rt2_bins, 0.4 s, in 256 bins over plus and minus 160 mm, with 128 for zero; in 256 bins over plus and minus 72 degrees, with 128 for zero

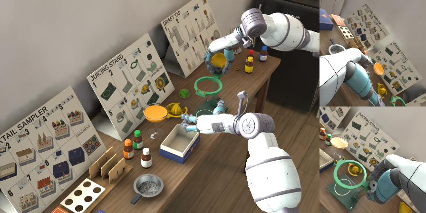R 657 -298 215, -1 -2 -100, 100 -3 -1, 29, tips 22 33 153, 34 82 154, 9 83 154. L 642 24 240, 41 -84 -35, -80 -52 31, 119, tips 21 14 152, 30 -130 154, 6 -130 154. Base. Camera 423 1129 1163, 26 -74 -63, -95 -33 0

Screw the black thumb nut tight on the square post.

0 128 128 128 129 128 200 177 128 128 128 128 130 128 128 129 128 128 128 128 128 128 128 0 128 128 128 128 128 128 128 128 128 128 128 128
